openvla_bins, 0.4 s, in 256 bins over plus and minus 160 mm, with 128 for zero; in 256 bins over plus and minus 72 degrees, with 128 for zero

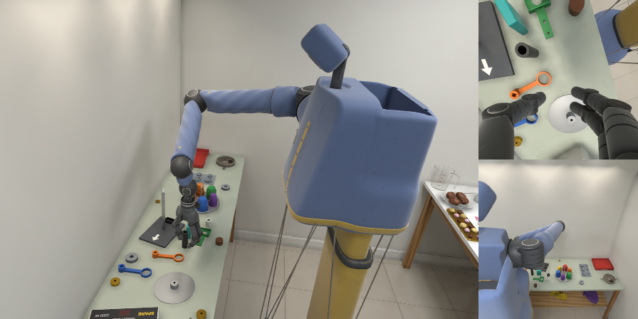R -236 355 1590, -9 91 41, 83 30 -47, 44, tips 0 -34 176, 15 32 178, -15 33 178. Base. Camera 1979, 8 -89 -46

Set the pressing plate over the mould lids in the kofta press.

113 171 69 131 129 127 74 128 128 128 128 128 128 128 128 128 128 128 128
